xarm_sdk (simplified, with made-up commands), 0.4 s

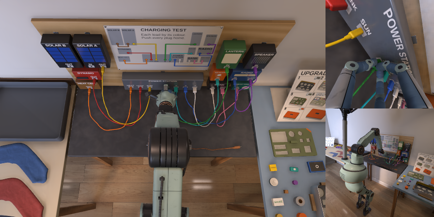R 666 50 853, 82 4 -58, 36 -81 46, 6, tips 0 -15 145, -1 -1 138, -15 9 146. Base. Camera 178 31 1877, 35 2 -94, 9 -100 1
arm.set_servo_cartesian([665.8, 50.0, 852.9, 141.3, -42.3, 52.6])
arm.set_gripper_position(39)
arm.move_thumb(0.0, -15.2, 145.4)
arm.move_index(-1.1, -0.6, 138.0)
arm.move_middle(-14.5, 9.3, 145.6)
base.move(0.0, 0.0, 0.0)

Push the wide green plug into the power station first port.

arm.set_servo_cartesian([665.0, 50.0, 853.9, 141.0, -42.6, 52.9])
arm.set_gripper_position(84)
arm.move_thumb(0.0, -19.8, 145.5)
arm.move_index(2.8, 1.7, 138.8)
arm.move_middle(-18.3, 11.5, 145.9)
